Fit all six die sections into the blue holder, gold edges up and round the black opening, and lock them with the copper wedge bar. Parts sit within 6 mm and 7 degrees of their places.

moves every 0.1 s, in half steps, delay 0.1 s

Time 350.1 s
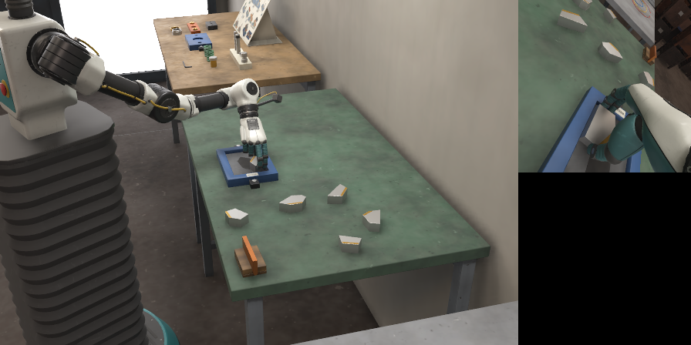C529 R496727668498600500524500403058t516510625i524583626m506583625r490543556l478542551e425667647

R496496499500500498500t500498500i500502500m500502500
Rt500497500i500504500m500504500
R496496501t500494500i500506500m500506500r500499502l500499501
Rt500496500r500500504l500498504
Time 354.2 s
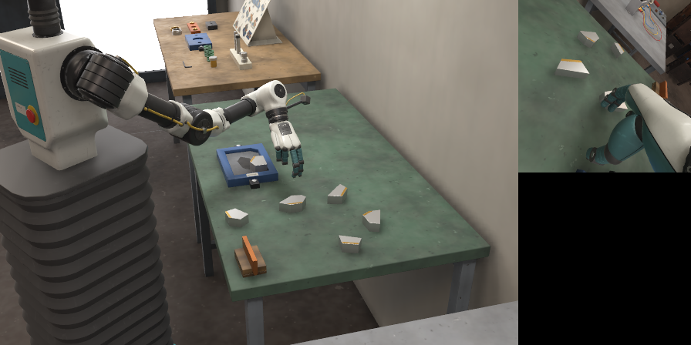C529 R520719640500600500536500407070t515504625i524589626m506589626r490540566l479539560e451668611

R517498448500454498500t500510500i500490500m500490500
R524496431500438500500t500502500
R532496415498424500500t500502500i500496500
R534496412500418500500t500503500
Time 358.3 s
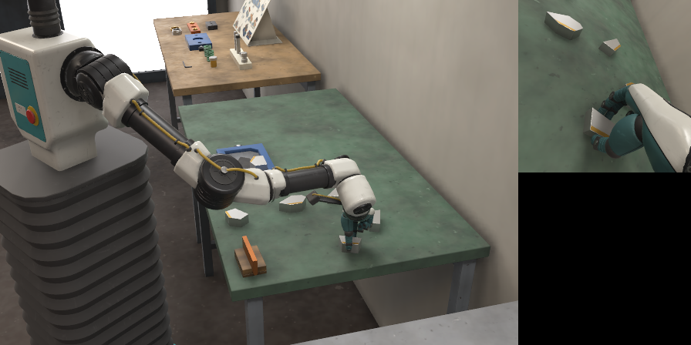C529 R554731561500600500522500598030t515524625i524570626m507568626r490540566l479539560e475662522

Rt501511498i499497499m499496498r500500499l500500499
Rt502520496i499494498m499493497r500500497l501500497
R496490501t502523494i499491498m499490496
R498482502t502521494r500500497l501501497
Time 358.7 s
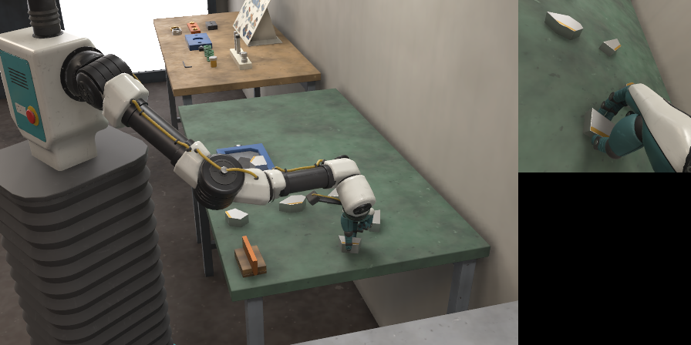C529 R554731561499600500522500598028t515524624i523568626m506567626r490540565l479539558e475662522

R498470502t501521494i499489497m500489496r500500497
R498462502r500500497l500500498
R496456501r500500497l500500498
R496454501
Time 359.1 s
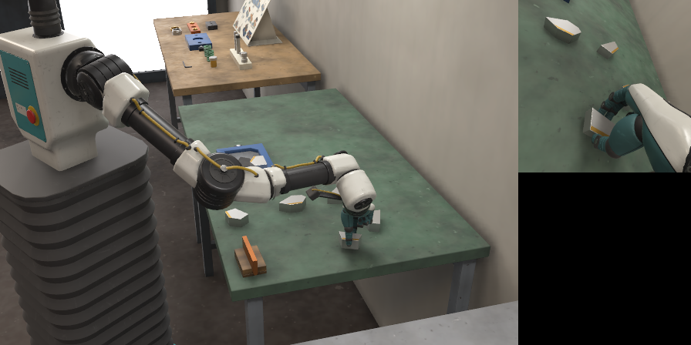C529 R554727561499600500522500598027t515525624i524568625m506567626r490540561l479540555e475660519

R496460501r500501497l500501498
R496470499
R496482499
R498490502t502521494r499501499l500501498
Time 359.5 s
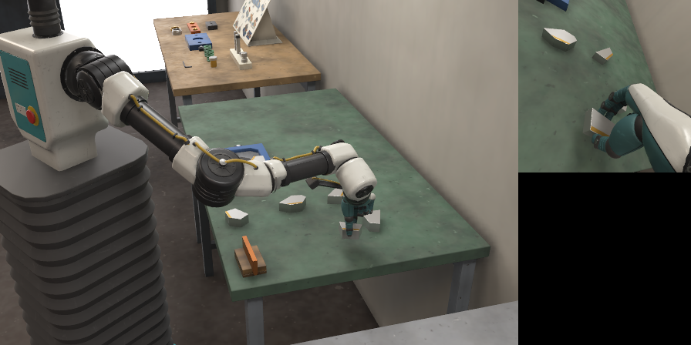C529 R553720561500600500522500598027t515525624i524568625m507567626r490541558l479541553e475655515

hold
hold
Rr500501499 B500500501
B496500510
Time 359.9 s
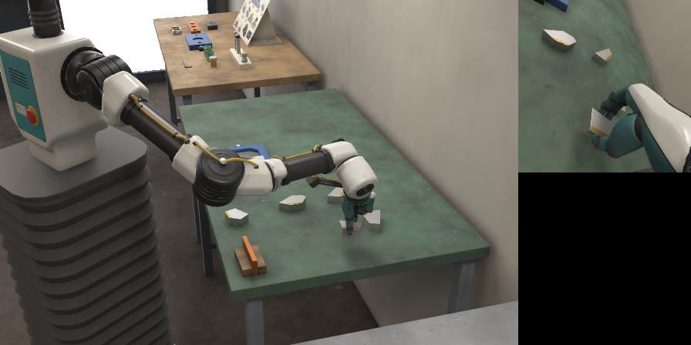C529 R554719561499600500522500598027t515525624i524568625m507567626r490541557l478542551e476655515

B490501526
B484501544
B480501556
B477501562
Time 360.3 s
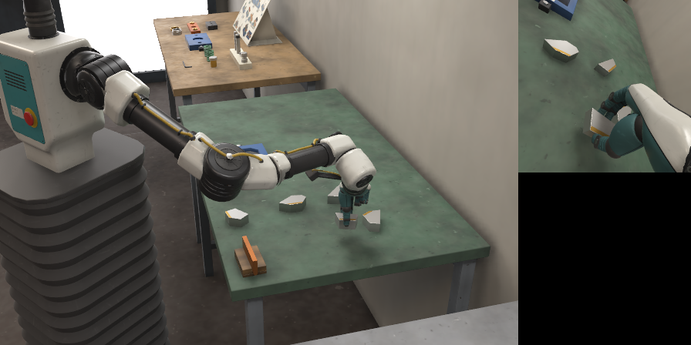C529 R552719574499600500513500599027t515525624i524568625m507567626r490542556l478542551e478655519

B477501560
B480500552
B486500538
B493500520
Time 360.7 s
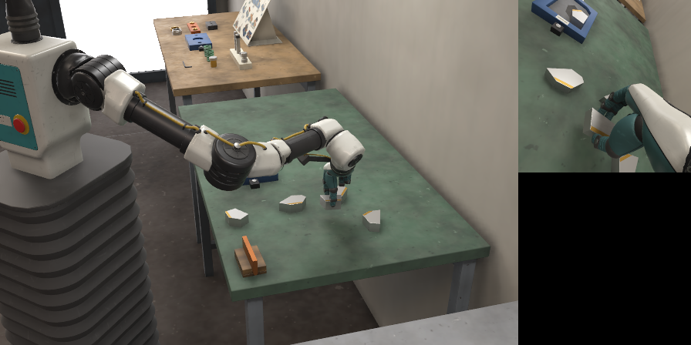C529 R545719596500600500496500600027t515525624i524568625m507567626r490542556l478542551e481655531

hold
hold
hold
R496492499500500498500
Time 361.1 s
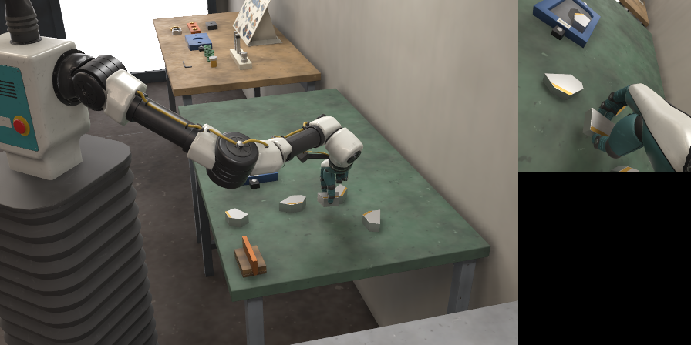C529 R544719599499600500494500600027t515525624i524568625m507567626r490542556l478542551e482655533

hold
hold
R496494499
hold
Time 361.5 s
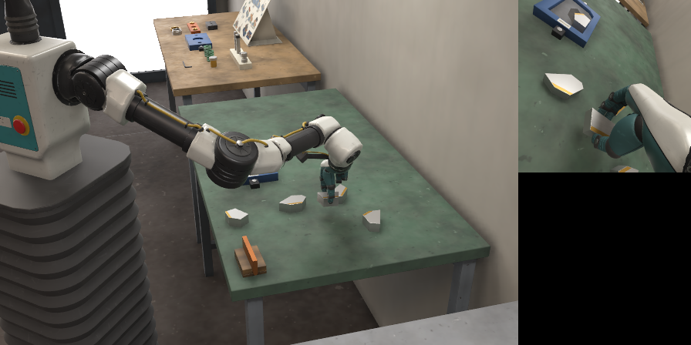C529 R544719599500600500494500600027t515525624i524568625m507567626r490542556l478542551e482655533

hold
R488486513500506500500
R478478529500514500500
R462478555498526500500
R447486580500536500500
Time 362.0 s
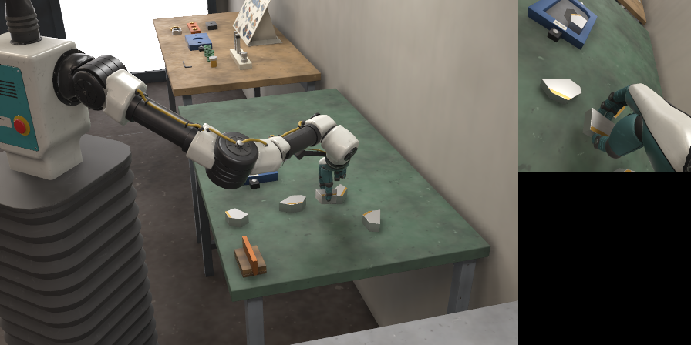C529 R543717601500600500499500600027t515525624i524568625m507567626r490542556l478542551e482654531

R436492600500544500500
R433494606500548500500
R430492614502552498500
R432494612502552498500
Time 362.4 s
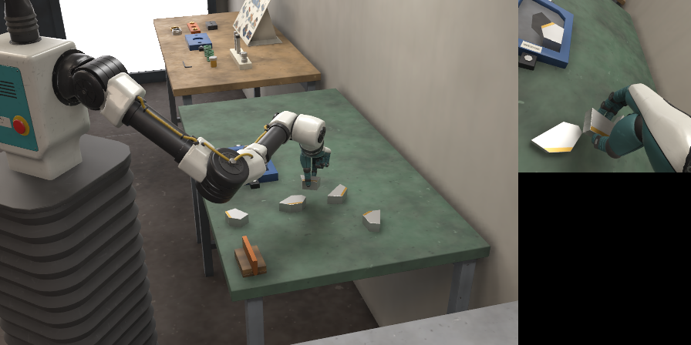C529 R530716621499600499529501596027t515525624i524568625m507567626r490542556l478542551e474668535

R435494610500550498500
R432494612500550500500
R431494610500552500500
R431496610498552500500
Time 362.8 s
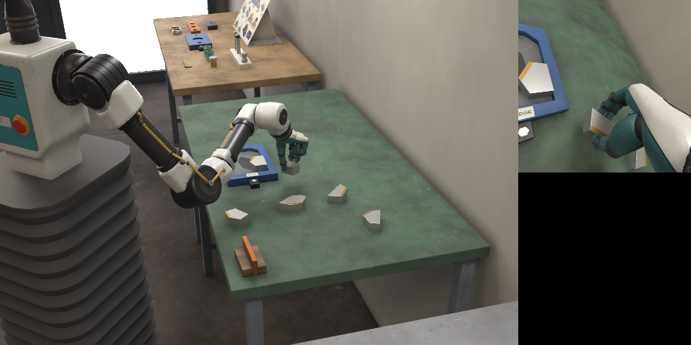C529 R515716647500600501565500576027t515525624i524568625m507567626r490542556l478542551e449690571

R431496610498550500500
R431496608498548500500
R434496600498546498500
R442498589500540498500
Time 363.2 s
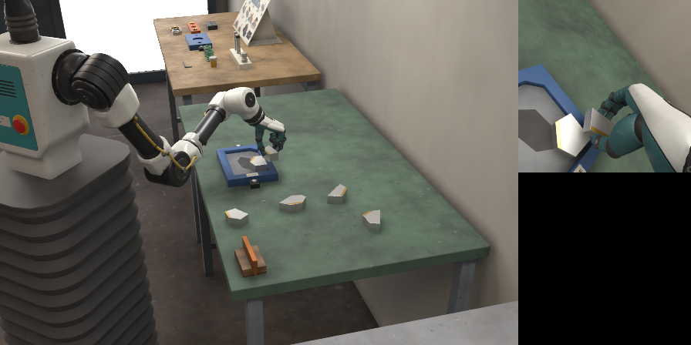C529 R503716667499600500586501550027t515525624i524568625m507567626r490542556l478542551e435688593

R454502568500530498500
R472504543500520500500
R485502518500510500500
hold
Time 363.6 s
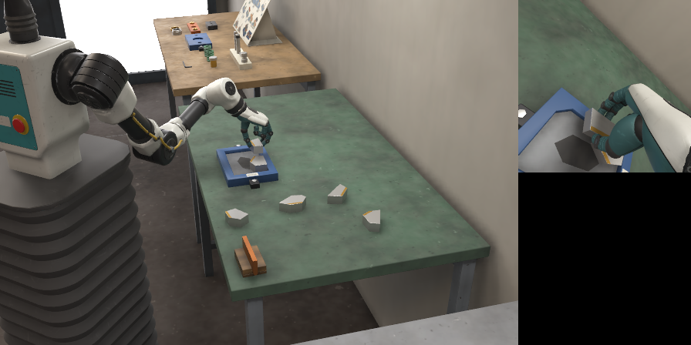C529 R494718682500600500596500529027t515525624i524568625m507567626r490542556l478542551e427680608

hold
hold
hold
R498498500
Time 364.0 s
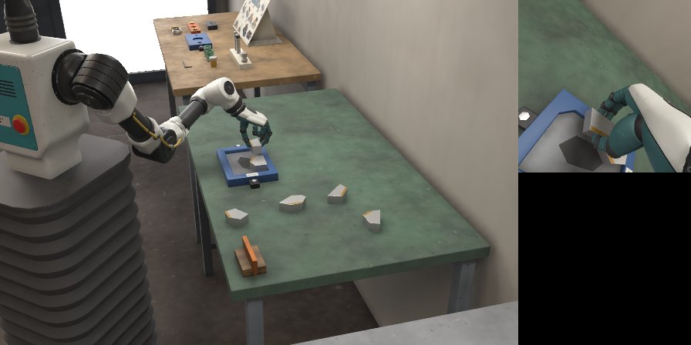C529 R493718683500600500596500528027t515525624i524568625m507567626r490542556l478542551e426680608

R498502500
R498504498
R498504498
R498506498
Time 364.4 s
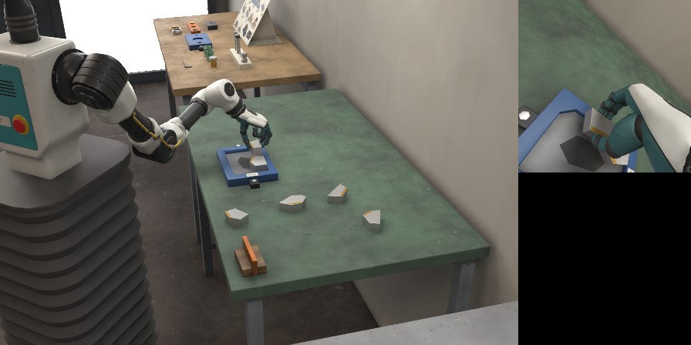C529 R493719683500600500596500528027t515525624i524568625m507567626r490542556l478542551e426680608

R496506497
R496506497
R496504497
R498506498
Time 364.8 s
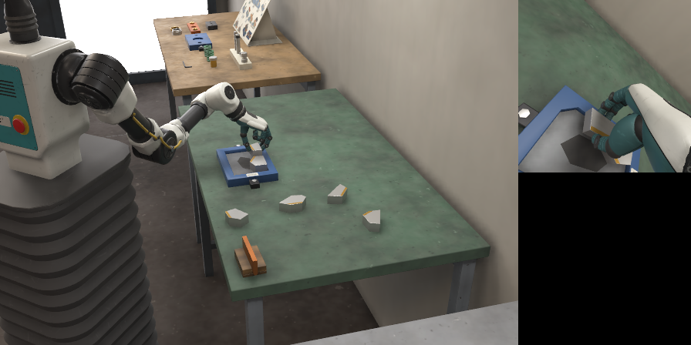C529 R493722682500600500596500528027t515525624i524568625m507567626r490542556l478542551e426681608

R498506498
R498506498
R498506498
R500504498
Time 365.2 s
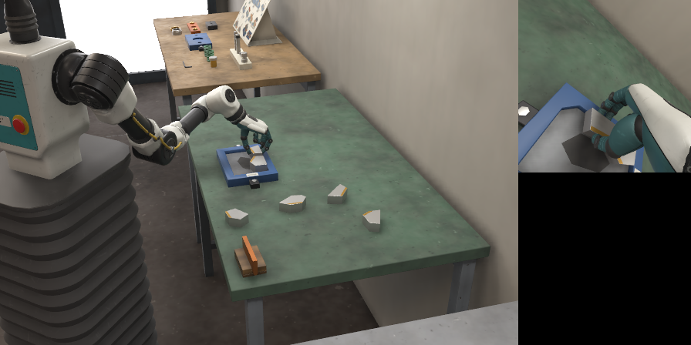C529 R493725682500600500596500528027t515525624i524568625m507567626r490542556l478542551e427681607

R500504500
R498506500
hold
R498498498
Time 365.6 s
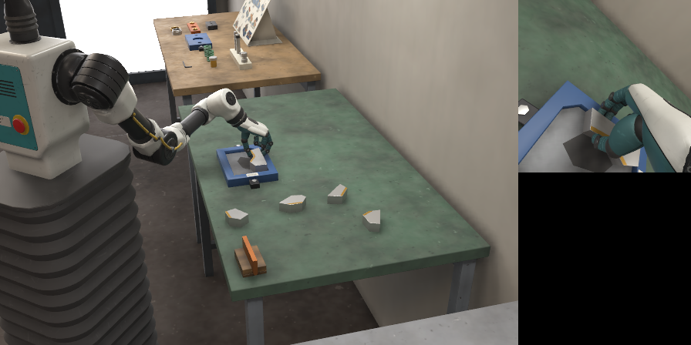C529 R494727682500600500596500528027t515525624i524568625m507567626r490542556l478542551e427681607

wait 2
R498498500t501515496i499493498m500492497r500501500
Rt500504499i500498499m500498499r500501500
R498496500t500499500i500501500m500501500r500499500
Rt500497500i500504500m500504500r500499500
R496496499t500496500i500505500m500507500
R496494499t500486500i500513500m500515500r500498503l500499501
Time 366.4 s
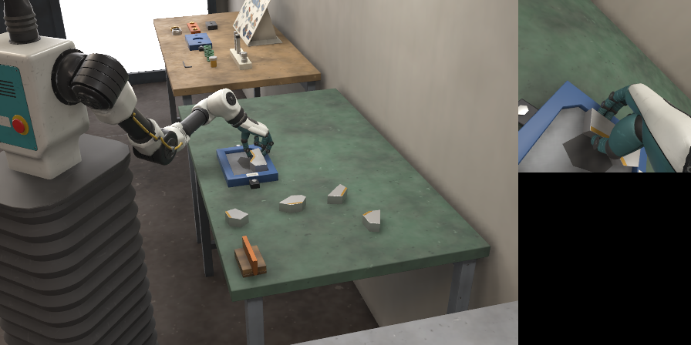C529 R494727682500600500596500528032t515522625i524570625m507569626r490542556l478542551e427681607

R496488499t500489500m500512500r500499506l501498505
R496480499t500493500l500498504
R496472499t500499500r500500503
R499466496500498500500m499500500r500500502l501498503
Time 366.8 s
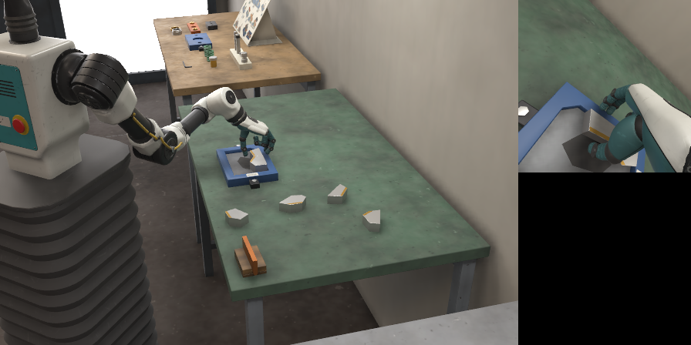C529 R494725682500600500596500528057t515511625i524582625m507583626r490540561l479540555e427681607

R507466475500484500500r500500502l501499503
R519472446500466500500r500500502
R532484415500448500500r500500502l500500501
R541490394500434500500r500500502l500500501
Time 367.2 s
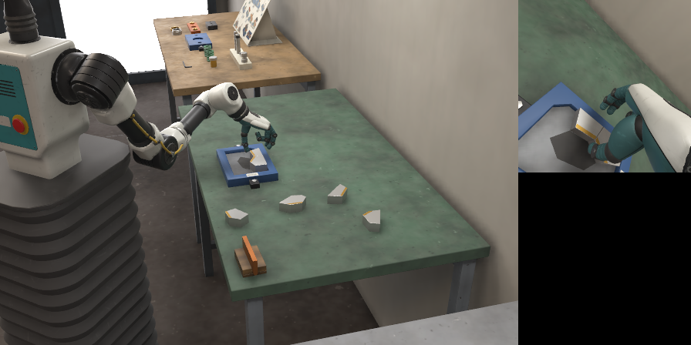C529 R496719677500600500592500539057t515511625i524583625m506583626r490540564l479538558e428684602

R542494385500426500500
R541494389500428500500l500501501
R539496392500430500500
R536496398500432502500
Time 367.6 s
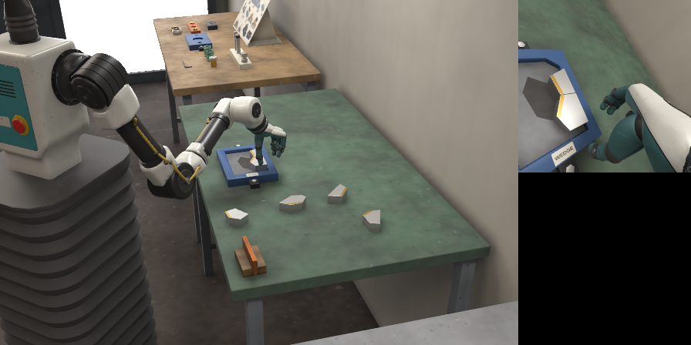C529 R505718654501600500562500579057t515511625i524583625m506583626r490540566l479538559e443692574

R536496400500434502500
R536496400500434502500
R538498398500434502500
R538504400500438502500
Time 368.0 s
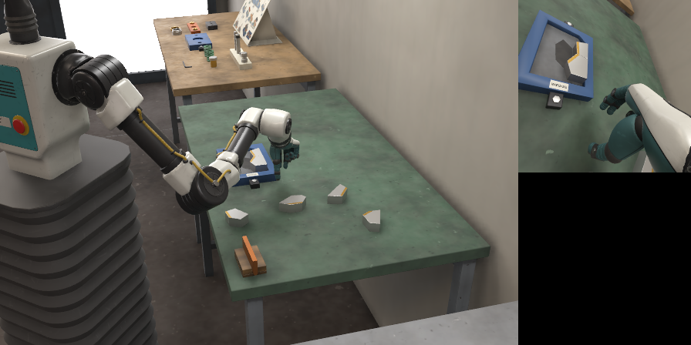C529 R513718632501600499516501599057t515511625i524583625m506583626r490540566l479539559e466679543

R537512406500442502500
R527520435502458502500
R515526466502478502500
R506518487
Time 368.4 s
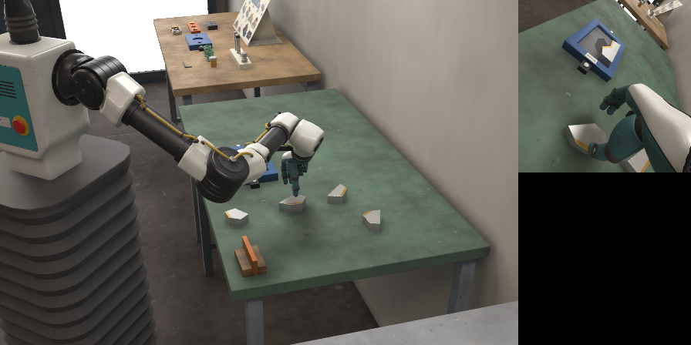C529 R520722613500600500474500596057t515511625i524583625m506583626r490540566l479539559e477663532

R501506496500498500500
R500498500
hold
hold
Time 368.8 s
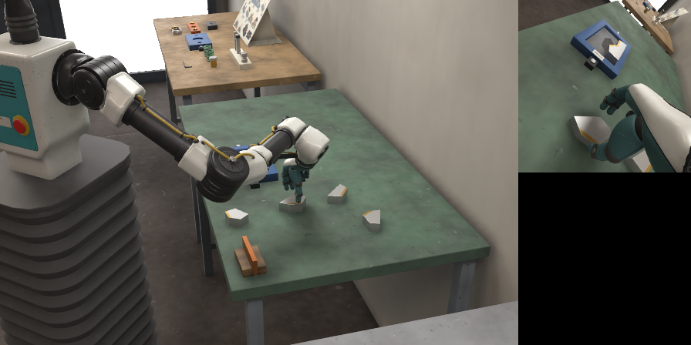C529 R521724612500600501471500596057t515511625i524583625m506583626r490540566l479539559e476663532

R498506500
R498514500
R498520500
R498522500
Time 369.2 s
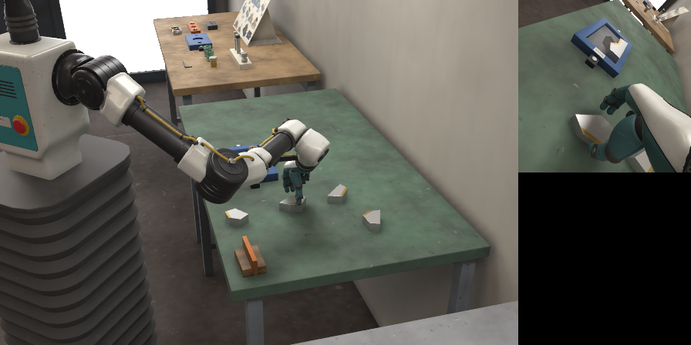C529 R521726612500600500472500596057t515511625i524583625m506583626r490540566l479539559e476665533

R498520502
R498510502498500500500
R498504500
hold
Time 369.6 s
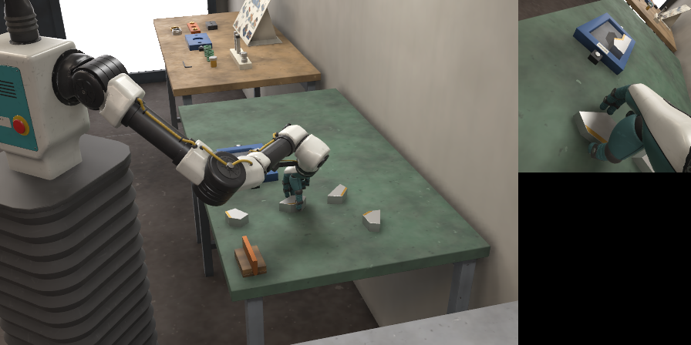C529 R521730612500600500472500596057t515511625i524583625m506583626r490540566l479539559e474668535

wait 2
Rt500504500i500495500m500495500
hold
Rt500504500i500495500m500494500
Rt500504500i500495500m500494500
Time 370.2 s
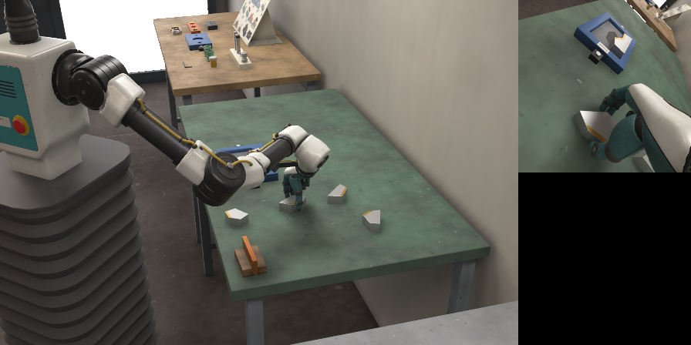C529 R521731612500600500472500596050t515514625i524579625m506579626r490540566l479539559e474668536

Rt500504500i500495500m500497500
Rt500504500i500495500m500500499
Rt500501500i500499500m500497499
Rt500510498i499496499m500492498r500500499l500500499
Rt501520496i499491498m500488497r500500497l501500497
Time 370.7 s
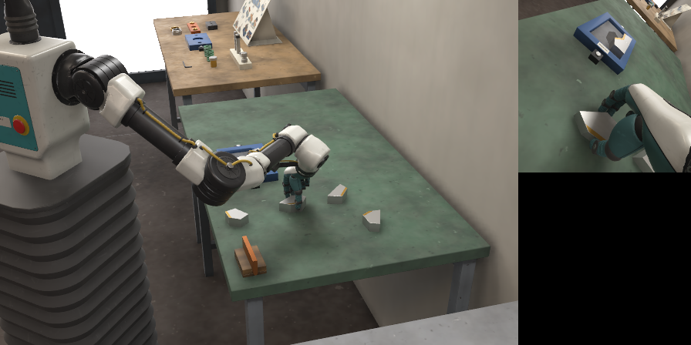C529 R521731612500600500472500596044t515517625i524574626m506577626r490540566l479539559e474668536

Rt502526493i499487497m500485495
Rm500486496r500500497l501501497
Rt502526494i498487498m500484496r500500497
Rr500500497l500500498
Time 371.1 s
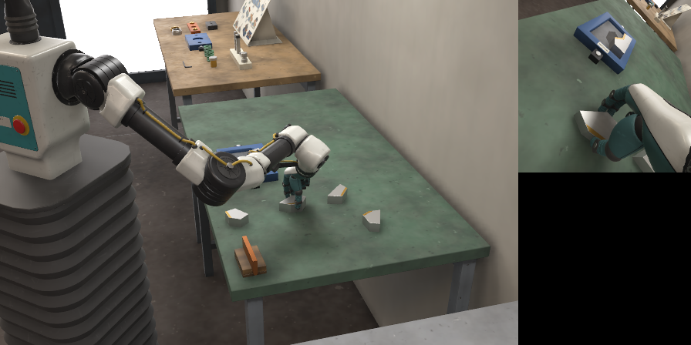C529 R521731612500600500472500596040t516519624i524573625m506576625r490540562l479540556e474668536

Ri498487497r500500497l500500498
hold
Rt502526493r500501497l500501498
hold
hold
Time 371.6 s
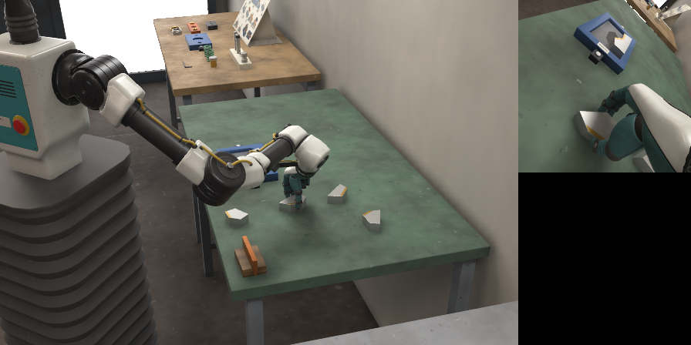C529 R521731612500600500472500596040t515519624i524573625m506575626r490540558l479540553e474668536

R498492500r499501499l500501499
R498488500
R498478500
R498464502m500485495r500501499
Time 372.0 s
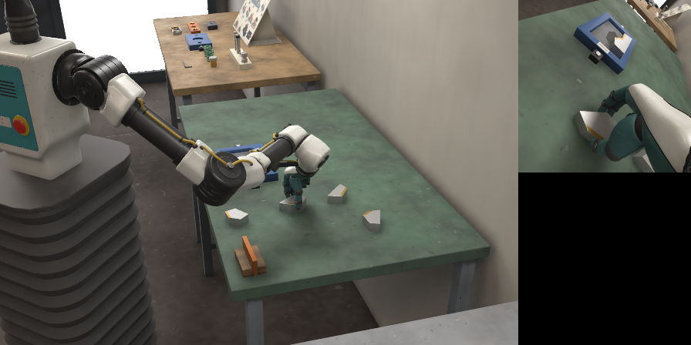C529 R521730612500600499472501596040t516519624i524573625m506575626r490542557l478542551e474668535

R495450507
R490432513500502500500
R478436539500508500500
R463454578500516500500
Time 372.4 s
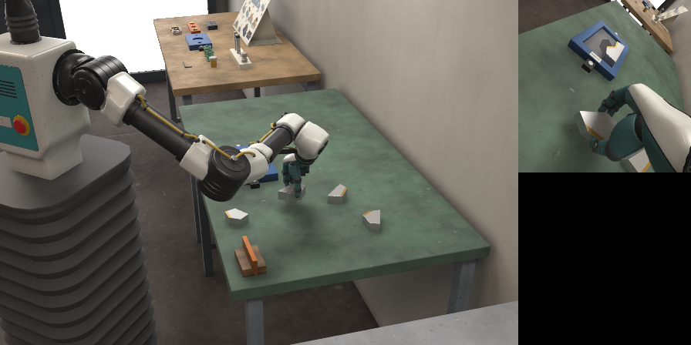C529 R520720614500600499473501596040t516519624i524573625m506575626r490542556l478542551e477663532

R451474608502522500500
R445484622500524500500
R445492622500526500500
R443494623500526498500
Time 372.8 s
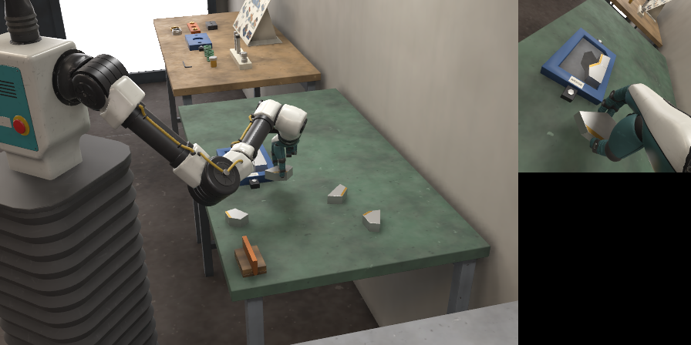C529 R510716637499600499489500599040t516519624i524572625m506575626r490542556l478542551e470676547

R445494620500524498500
R443492619500524498500
R446492616500524498500
R443492619502524498500
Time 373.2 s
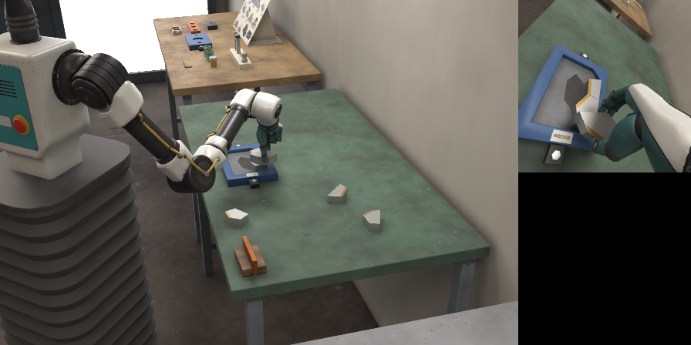C529 R499716662499600499507501600040t516519624i524572625m506575626r490542556l478542551e453686575

R446492616500524498500
R447496610500522498500
R458498589500518498500
R470502560502512498500
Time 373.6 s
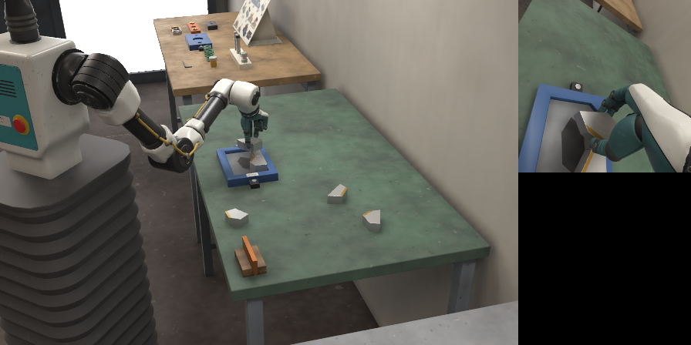C529 R488717686499600499524501597040t516519624i524573625m506575626r490542556l478542551e438683599

R483502534502508498500
R492500511
hold
hold
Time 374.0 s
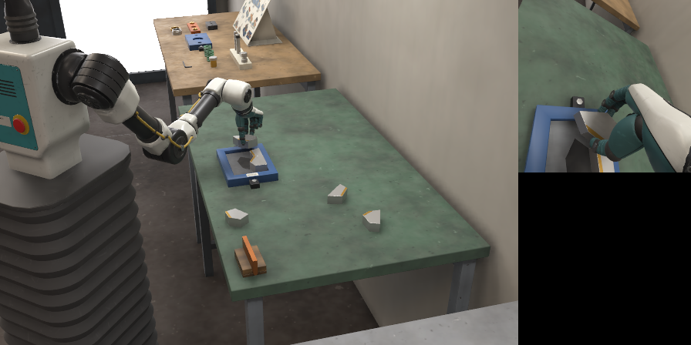C529 R486718693500600500529500596040t516519624i524573625m506575626r490542556l478542551e434680606

hold
R498494500
R498498498500498500500
R500500498
R498504498
